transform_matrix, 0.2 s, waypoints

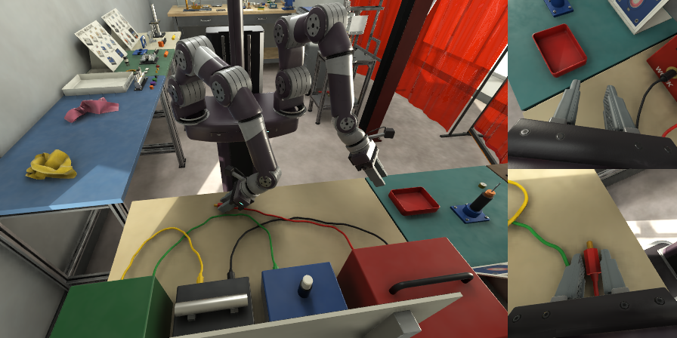R 345 -97 878, -18 -66 -73, -97 26 1, 27. L 402 409 1000, 43 55 -72, 79 -61 0, 36. Base. Camera 881 -59 1538, -73 9 -68, 13 99 0
right matrix: -0.184 -0.966 -0.182 0.345 -0.708 0.259 -0.657 -0.097 0.682 0.008 -0.732 0.878; gripper: 0.027
left matrix: 0.439 0.790 0.428 0.402 0.567 -0.613 0.550 0.409 0.697 0.001 -0.717 1.000; gripper: 0.036
base: 0.000 0.000 0.000

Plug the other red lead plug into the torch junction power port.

right matrix: -0.178 -0.968 -0.176 0.345 -0.715 0.250 -0.653 -0.096 0.676 0.010 -0.737 0.878; gripper: 0.000
